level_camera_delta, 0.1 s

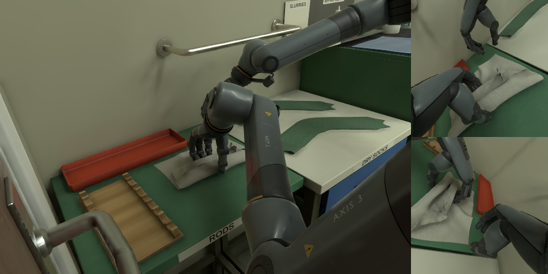R 23 372 763, -6 99 12, -97 -3 -25, 32, tips 17 23 124, 26 71 125, 6 71 125, -15 71 121. L -6 403 611, 0 100 -2, 50 -1 -87, 59, tips 17 -9 124, 27 -84 125, 6 -85 125, -16 -84 121. Camera 425, -3 48 88, 100 7 0

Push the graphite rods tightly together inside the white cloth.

R500500500500500500501t500500500i500500500m500500500r500500500 L498496502500500500509t500505500i500495500m500496500r500495500
